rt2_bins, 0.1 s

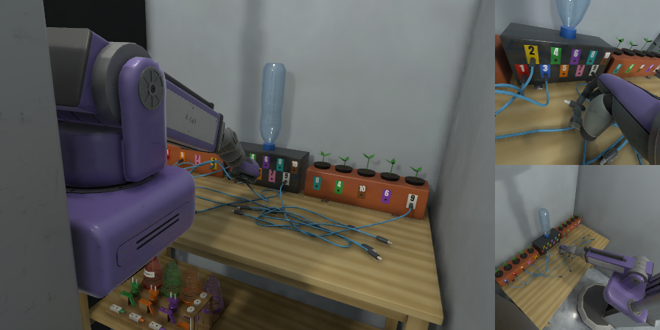R 670 27 56, 29 30 -91, 77 -64 4, 0, tips 17 38 105, 19 57 103, 7 33 70, -8 29 64, -17 31 56. Base. Camera -305 -371 444, 89 35 -30, 38 -92 5

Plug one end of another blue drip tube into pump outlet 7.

0 132 122 127 126 127 104 255 128 128 128 128 128 128 128 128 128 128 128 128 128 128 128 128 128 128
